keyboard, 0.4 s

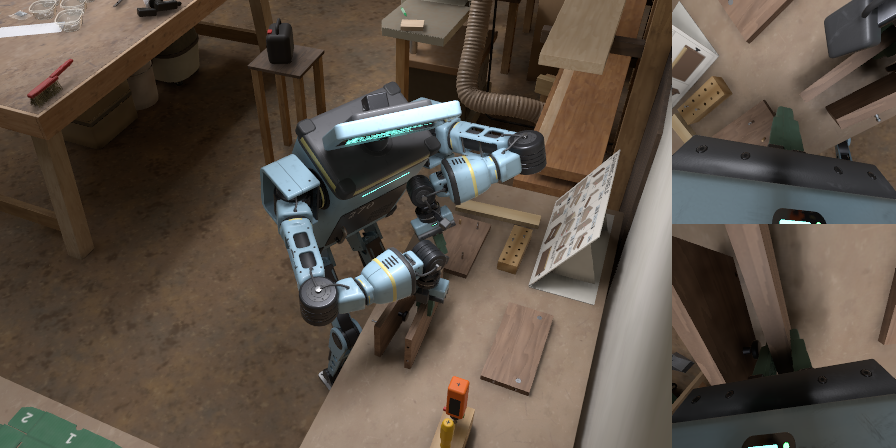R 175 1439 1194, 0 100 0, 92 0 -40, 18. L 238 1358 1347, 32 93 -16, -92 28 -26, 0. Base. Camera 2312, -3 68 73, 100 5 0

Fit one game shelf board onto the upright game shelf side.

R> a24 r47 s30 i1 e2 x18 L> a4 r43 s20 i8 e19 j10
